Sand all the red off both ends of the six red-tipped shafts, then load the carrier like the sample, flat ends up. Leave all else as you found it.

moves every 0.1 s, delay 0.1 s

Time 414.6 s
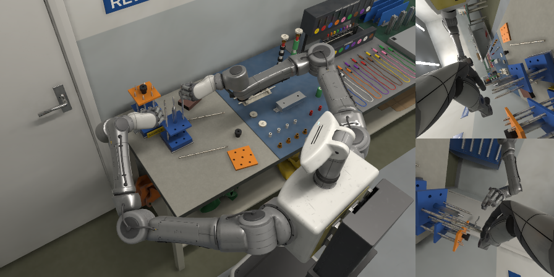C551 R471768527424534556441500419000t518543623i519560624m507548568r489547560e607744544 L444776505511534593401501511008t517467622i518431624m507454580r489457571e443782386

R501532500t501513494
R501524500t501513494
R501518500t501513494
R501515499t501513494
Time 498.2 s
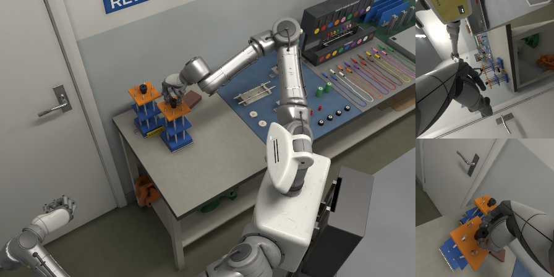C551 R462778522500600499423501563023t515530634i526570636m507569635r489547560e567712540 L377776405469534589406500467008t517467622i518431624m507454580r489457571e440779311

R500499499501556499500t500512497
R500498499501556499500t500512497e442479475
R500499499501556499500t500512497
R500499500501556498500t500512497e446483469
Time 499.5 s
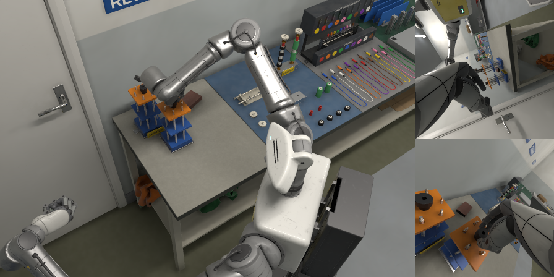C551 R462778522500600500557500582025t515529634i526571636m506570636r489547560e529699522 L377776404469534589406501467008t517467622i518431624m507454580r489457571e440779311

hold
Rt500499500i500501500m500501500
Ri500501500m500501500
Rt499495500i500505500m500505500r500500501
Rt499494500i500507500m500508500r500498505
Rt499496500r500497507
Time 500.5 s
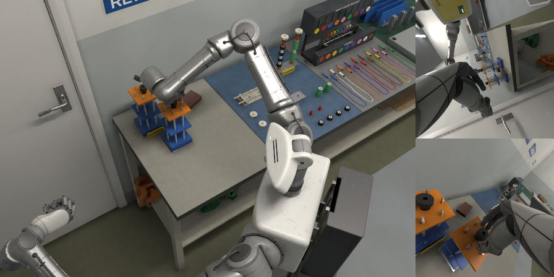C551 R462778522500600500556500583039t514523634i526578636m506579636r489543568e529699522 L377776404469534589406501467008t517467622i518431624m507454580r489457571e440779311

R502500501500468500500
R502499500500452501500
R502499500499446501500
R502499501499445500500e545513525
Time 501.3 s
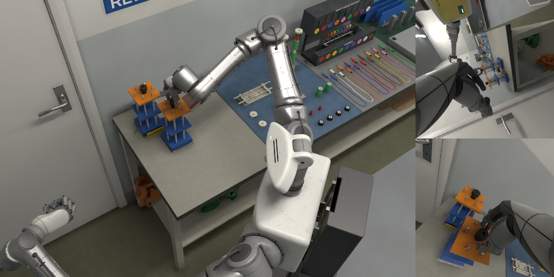C551 R462778522501600500448500585039t514523634i526578636m506579636r489543571e555706536 L377776404469534589406501467008t517467622i518431624m507454580r489457571e440778311

R502498500499445501500
R501499501499446501500
R500499501499450502500e516505502
R500499501499453501500
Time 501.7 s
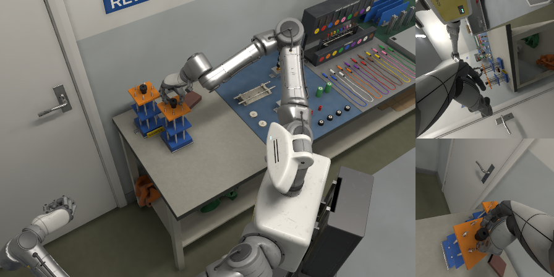C551 R462778522502600501403502525039t514523634i526578636m506579636r489543571e571713541 L377776405469534589406500467008t517467622i518431624m507454580r489457571e440779311

R500498501499454501500
R500498500499455500500e484513506
R501498500499452500500
R501499499499448500500
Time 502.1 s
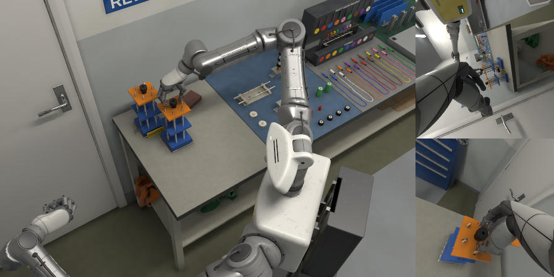C551 R462778522501600501408501461039t514523634i526578636m506579636r489543571e571715542 L377776405469534589406500467008t517467622i518431624m507454580r489457571e440779311

R500498498499446500500
R500499498499445499500
R501500498499460499500
R501500498499480499500
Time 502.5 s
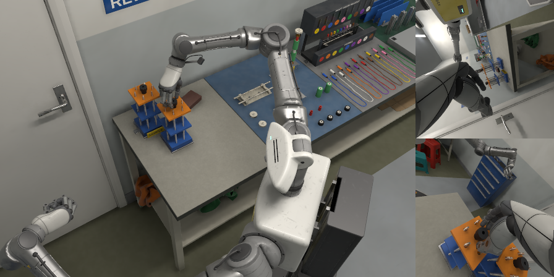C551 R462778522499600501467501406039t514523634i526578636m506579636r489543571e553721543 L377776405469534589406500467008t517467622i518431624m507454580r489457571e440779311

R502500499
hold
hold
hold
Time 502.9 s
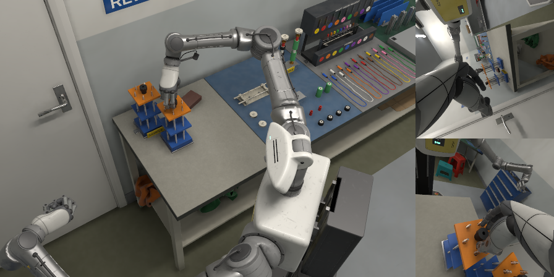C551 R462778522500600500476500403039t514523634i526578636m506579636r489543571e551722543 L377776405469534589406500467008t517467622i518431624m507454580r489457571e440779311

hold
hold
Rt501503500i500495500m500497500
Rt501507500i500493500m500493500
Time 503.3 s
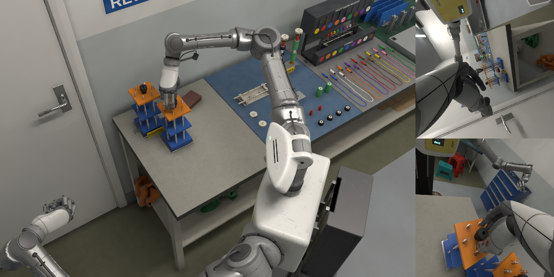C551 R462779522500600500476500403039t514523634i526578636m506579636r489543571e551722542 L377776405469534589406501467008t517467622i518431624m507454580r489457571e440779311

Rt502510500i500493500m500490500
Rt501505500i500493500m500494500
Rt500500499i500497500m500494500
Rt500504499i499496499m500498499
Rt501509498i499495498m500497498r500501498
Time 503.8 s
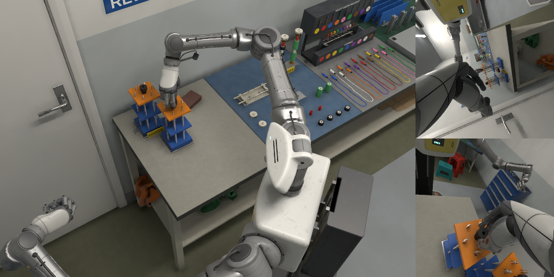C551 R462779522500600500476500403025t515529634i526570636m506570636r489543571e551722542 L377776404469534589406501467008t517467622i518431624m507454580r489457571e440779311

Rt501513497i499493498m500496497r500500497
R501499500500507500500t501511497i499494498r500500497
R501499500500526500500t501509498r500500497e520493501
R501499500500544500500t501508498m500496499r500500497
R502499500500553501500t501509498r500500497
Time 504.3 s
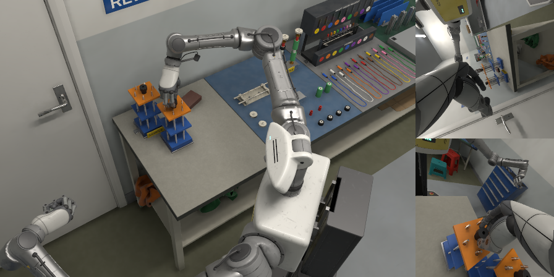C551 R462779522501600501461501408024t515530634i526570636m507570635r489543568e555721543 L377776405469534589406501467008t517467622i518431624m507454580r489457571e440779311

R502499501500554501500t501510498i499493498m500495499r500500497e538489498
R501499500500551501500t501511497i498492498r500501497
R501499499500548501500t501511498i498491498m500494498r500501497
R501499499500547501500t501511497
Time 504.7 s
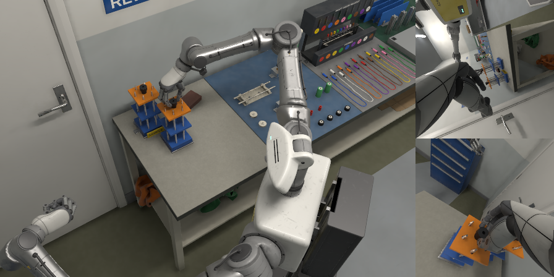C551 R462779522502600500410502457023t515531634i527571636m507570635r489544564e570716542 L377776404469534589406501467008t517467622i518431624m507454580r489457571e440778311

R501499499501547501500t501512497r500501498
R501499499501549501500t501512497
R501499499501552501500t501512497r500501499e477493497
R500499499501555501500t501512497r500502499
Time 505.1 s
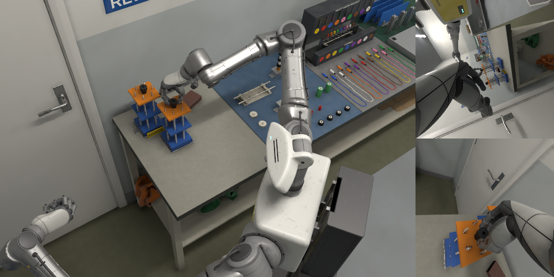C551 R462779522501600499403501522023t515530634i526570636m507570635r489545561e572716542 L377776405469534589406500467008t517467622i518431624m507454580r489457571e440778311

R500498499501556500500t501512497
R500499500501556500500t501512497e447481486
R500499500501555499500t501512497
R500498500501555499500t501512497i499493498m500496499
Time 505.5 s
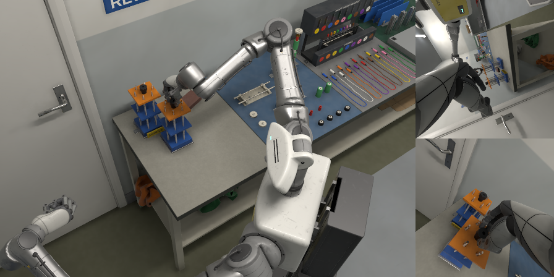C551 R462779522500600499446501584023t515530634i526569636m507569635r489547560e557711539 L377776405469534589406500467008t517467622i518431624m507454580r489457571e440778311

R500498499501555499500t501513497e445485475
R501498499501555499500t501513497i499494498
R501499499500555499500t501513497e452485469
R500499499500544499500t501514497e463486472
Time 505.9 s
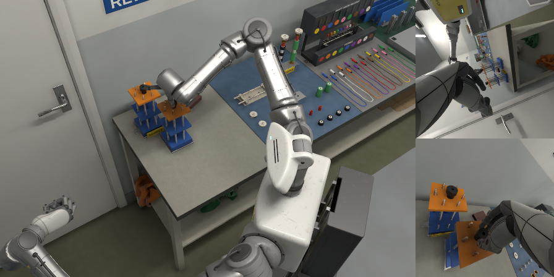C551 R462779522499600500520501598023t515529634i526569636m506569635r489547560e538704530 L377776405469534589406500467008t517467622i518431624m507454580r489457571e440778311

R500498499500524499500t501513497
R501498500500507499500t501512497m500495498
Rt501512497i498492498
Rt501512497
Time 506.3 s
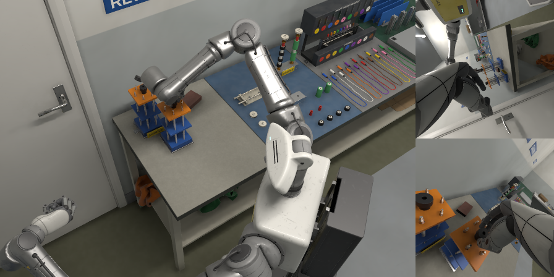C551 R462779522499600500557500582023t515530634i526570636m506570636r489547560e529700523 L377776404469534589406501467008t517467622i518431624m507454580r489457571e440779311

Rt500506499i499496499m500498499
Rt500501500i501500500m500500501
Rt500499500i500501500m500501500
Ri500501500m500501500
Ri500501500
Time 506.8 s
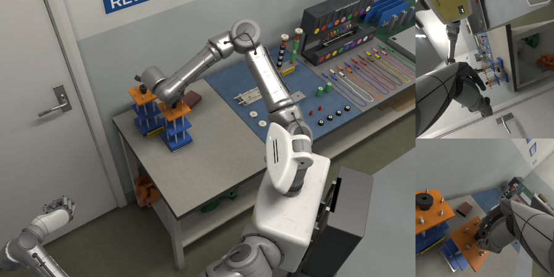C551 R462778522499600500556500583026t515528635i527571636m506571636r489547560e529700523 L377776404469534589406501467008t517467622i518431624m507454580r489457571e440779311

Rt500499500i500502500m500501500
Rt499495500i500505500m500505500
Rt499493499i499507499m500508499r500498505
Rt499496499m500506499
Rt500499500r500499506
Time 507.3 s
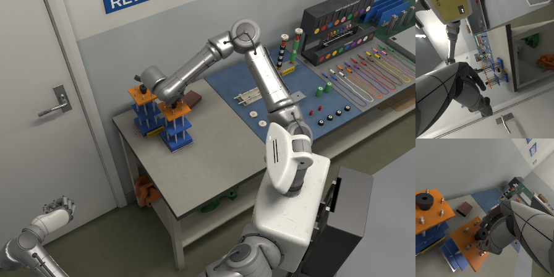C551 R462778522500600500556500583035t514524634i526576636m506576636r489547561e529700523 L377776404469534589406501467008t517467622i518431624m507454580r489457571e440779311

Rm501500500r500499506
Rr500499505
R501499500500489500500i500499500m500499500r500498504
R501500501500468500500
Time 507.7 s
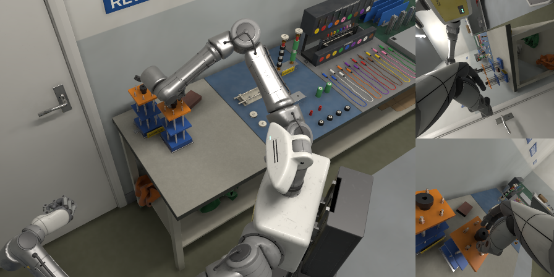C551 R462778522500600500556500583039t514523634i526579635m507579635r489544569e529700523 L377776404469534589406501467008t517467622i518431624m507454580r489457571e440779311

R502499501500452500500
R503499501500446500500e540508523
R502499500500445501500
R501500500500444501500
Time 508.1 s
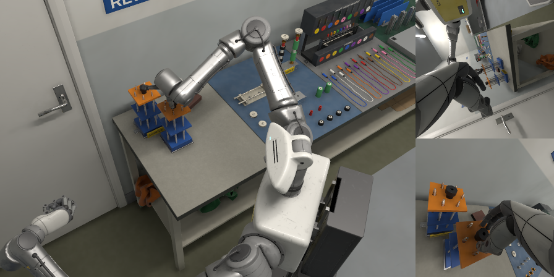C551 R462778522501600500493500600038t514523634i526578635m506578635r489543571e545703532 L377776404469534589406501467008t517467622i518431624m507454580r489457571e440778311

R501500500499445501500e550520521
R502499500499445501500
R502499500499445501500
R502499500500444501500e538515509
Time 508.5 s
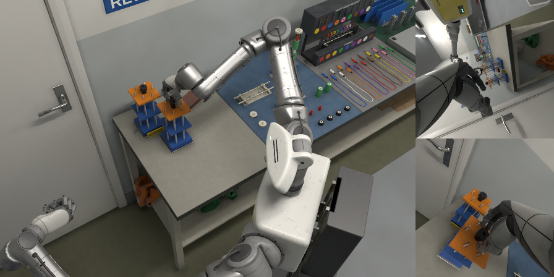C551 R462779522501600500432501574038t514523634i526578635m506578635r489543571e561709539 L377776405469534589406501467008t517467622i518431624m507454580r489457571e440779311

R501499501499446501500
R500498501499450501500
R501499501499454501500
R501499500499455501500
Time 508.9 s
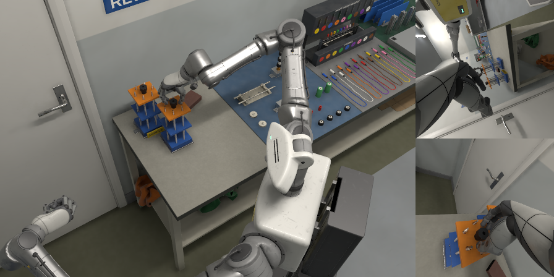C551 R462779522501600501400501499038t514523634i526578635m506578635r489543571e573714541 L377776405469534589406500467008t517467622i518431624m507454580r489457571e440778311

R500498500499454501500e484511505
R500498499499452500500
R500499499499448500500
R500498498499445500500
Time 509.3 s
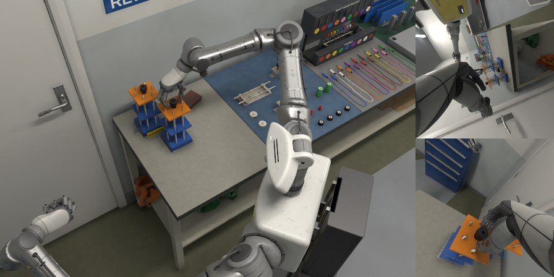C551 R462779523500600501421501438038t514523634i526578635m506578635r489543571e565718543 L377776405469534589406500467008t517467622i518431624m507454580r489457571e440778311

R500498498499445499500
R501499498499460499500
R501499498499481499500
R502499498499495499500
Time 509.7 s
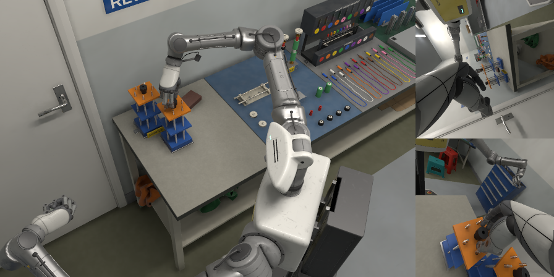C551 R462779523499600501471500404038t514523634i526578635m506578635r489543571e553722543 L377776405469534589406501467008t517467622i518431624m507454580r489457571e440778311

R502498499
hold
hold
hold
